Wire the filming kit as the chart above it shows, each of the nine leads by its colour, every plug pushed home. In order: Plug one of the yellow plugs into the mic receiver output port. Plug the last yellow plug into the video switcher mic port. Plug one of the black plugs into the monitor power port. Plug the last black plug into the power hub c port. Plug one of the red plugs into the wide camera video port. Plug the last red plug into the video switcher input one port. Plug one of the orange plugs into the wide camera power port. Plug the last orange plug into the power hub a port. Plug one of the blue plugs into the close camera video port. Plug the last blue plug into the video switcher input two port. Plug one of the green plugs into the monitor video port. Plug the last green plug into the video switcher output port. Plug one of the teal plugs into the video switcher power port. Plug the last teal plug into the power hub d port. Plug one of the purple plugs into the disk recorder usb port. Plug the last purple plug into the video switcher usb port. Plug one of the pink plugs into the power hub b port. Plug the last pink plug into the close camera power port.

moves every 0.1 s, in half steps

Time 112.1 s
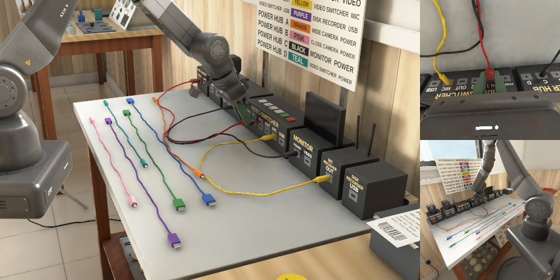C524 R522626566541590516463500593019e440502547

R519498506
R520498507
R519498506
R511498503
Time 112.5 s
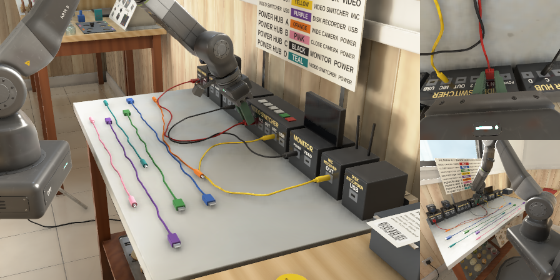C524 R523626567540590516463500593019e441503547

R503498501
R496498497
hold
hold
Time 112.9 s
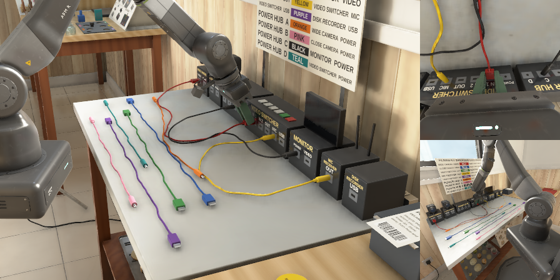C524 R523626567542589517463500593019e441502547

R496496497
hold
R496496497500500500510
R496496497500500500508
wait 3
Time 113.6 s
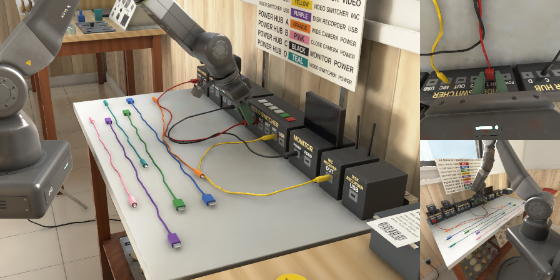C524 R523626567542589517463500593027e441502547

hold
R497498499
R492486498
R484472495502498499500
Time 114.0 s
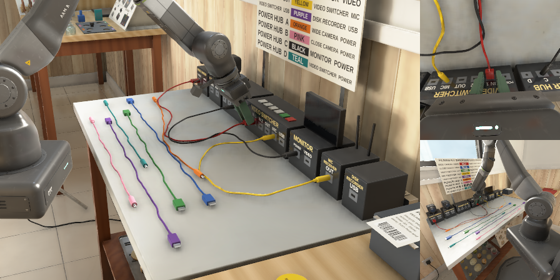C524 R522625567542589517463500593027e440501546

R468458504502492499500
R453456519500486500500
R443472542499476498500
R438492561500468500500
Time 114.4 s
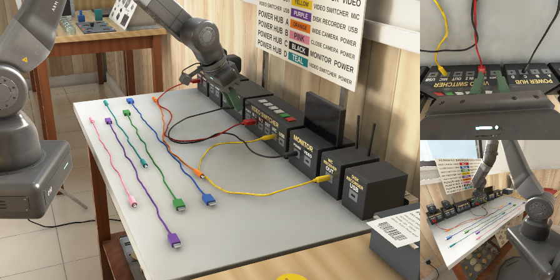C524 R513617571541589522453500588027e431495545

R435500569500464500500
R435500569500464500500
R435500569500464500500
R434500570501464502500
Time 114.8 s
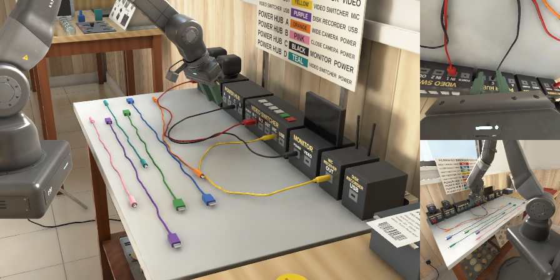C524 R499618587533589531431501572027e425493549

R434500570501464502500
R435500569500462500500
R435500569500462500500
R434500568501464502500
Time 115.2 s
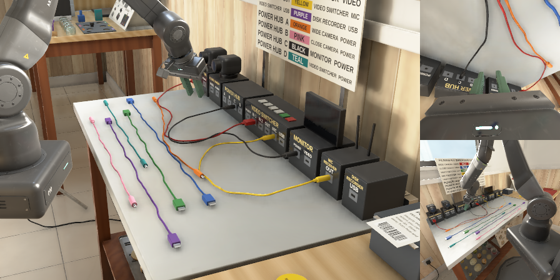C524 R485618603523589539414501550027e420492554

R434500568501464502500
R435500569501464502500
R434500568500464500500
R433500566500464500500
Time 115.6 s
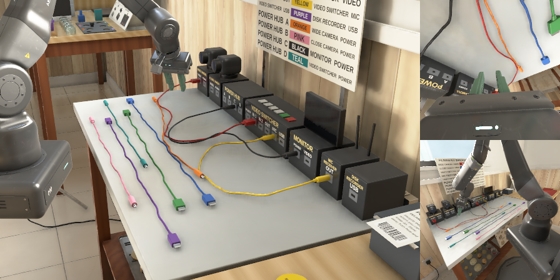C524 R470619618512589543403500525027e416493559

R434500568503464501500
R438500566503464501500
R446502555500464500500
R457504542500464500500
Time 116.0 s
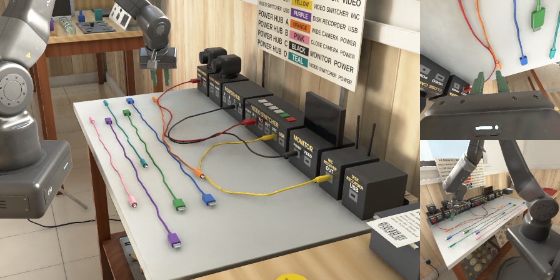C524 R457619632499589545400501497027e412495566

R471508527501464502500
R484510513501466502500
R493508504501476502500
R496504500500486500500
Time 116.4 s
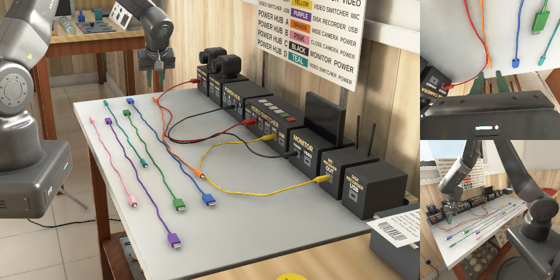C524 R453621637488589544404500474027e415498569

R498502496500492500500
hold
hold
hold
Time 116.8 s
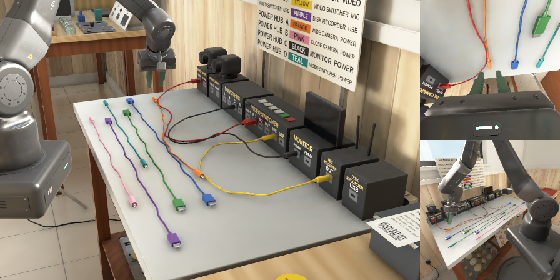C524 R453622636486589543405500470027e415498569

R495508503
R491520509
R487534514
R486540517
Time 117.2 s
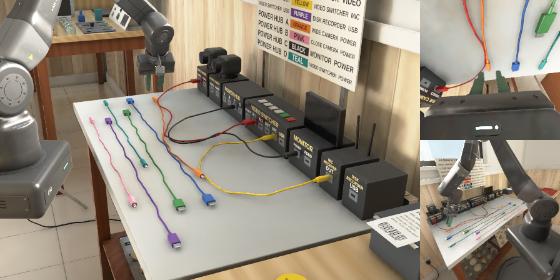C524 R451626638486589543405500470027e416501573

R489534513
R495522507
R498514501
R499512498
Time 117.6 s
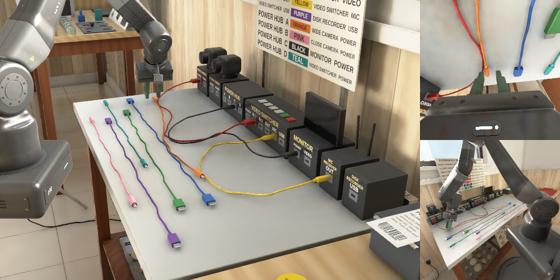C524 R450632641486589543405500470027e417504577

R499512498
R499512498
R499508498
hold
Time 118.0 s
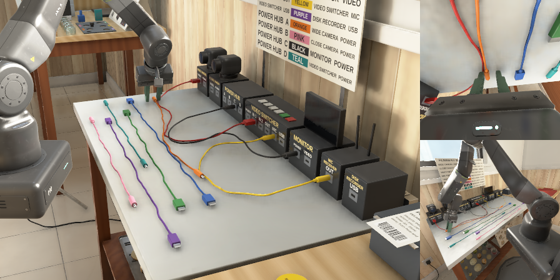C524 R450635641486589543405500470027e418506578

hold
hold
R499500498500500500473
hold
hold
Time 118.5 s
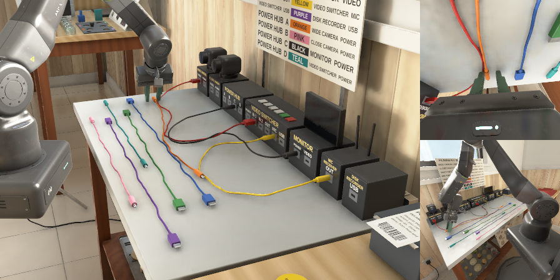C524 R450635641486589544405500470027e418506578

hold
hold
hold
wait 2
R495486503500502500500
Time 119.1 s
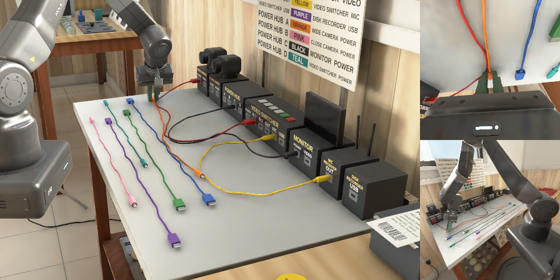C524 R450635641487589544405500470011e418506578

R488470511500504500500
R480446527500512500500
R475428541500520500500
R470428549500528500500
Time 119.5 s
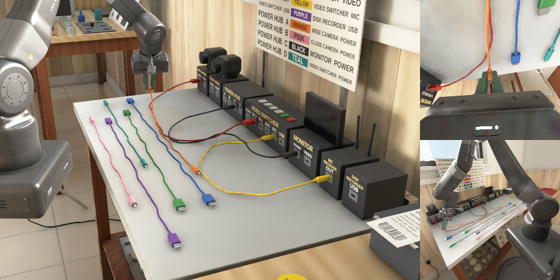C524 R446624647490589544402500479011e411500575

R467438552500532500500
R468442554502536499500
R472448549502536499500
R490462535502536499500
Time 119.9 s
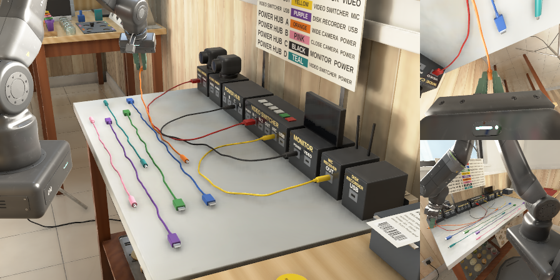C524 R439612658502589545400500505011e400496574

R509478520500538500500
R528492505501538502500
R542506493503536501500
R550514484500536500500
